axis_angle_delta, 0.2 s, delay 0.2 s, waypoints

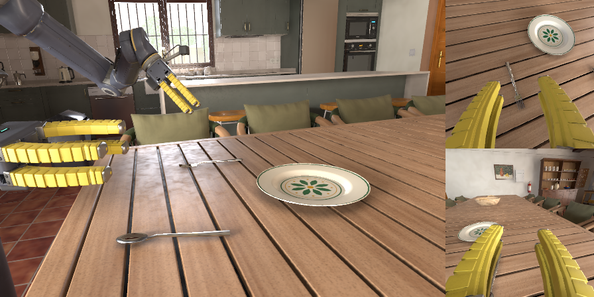R 502 -272 189, 100 1 -2, 1 -99 -12, 59. L 565 209 173, 64 -17 -75, -4 -98 19, 64. Camera 635 -626 283, 1 96 -27, 100 -2 -4

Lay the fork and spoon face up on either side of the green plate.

right position: 0.4 -0.2 -0.4; rotation: 0.65 -0.42 0.63 6.8; gripper: 5.2
left position: 0.0 0.0 -1.0; rotation: 0.62 0.52 0.58 2.8; gripper: 5.3
